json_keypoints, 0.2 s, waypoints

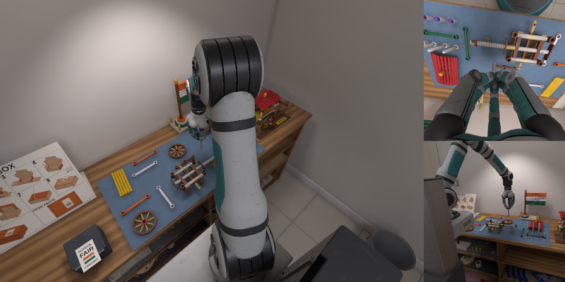R 512 -231 228, 0 -1 -100, 73 69 -1, 5, tips 0 -11 146, 10 -3 147, 6 8 147, -6 8 147, -10 -3 146. Base. Camera 2 135 887, 51 -43 -74, -65 -76 0
{"arm": {"points": [511.7, -230.4, 348.1, 502.8, -239.9, 228.1, 520.7, -223.0, 228.0], "thumb": [0.0, -10.5, 146.2], "index": [9.7, -3.1, 146.8], "middle": [6.0, 8.2, 146.9], "ring": [-6.2, 8.2, 146.7], "little": [-10.0, -3.1, 146.2]}, "base": [0.0, 0.0, 0.000]}

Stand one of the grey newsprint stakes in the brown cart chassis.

{"arm": {"points": [511.4, -195.4, 344.9, 504.7, -202.3, 224.8, 518.9, -188.2, 224.9], "thumb": [0.0, -0.8, 140.7], "index": [-4.4, 1.7, 137.9], "middle": [-3.3, -3.9, 137.6], "ring": [2.4, -3.7, 137.5], "little": [3.0, 1.6, 137.6]}}
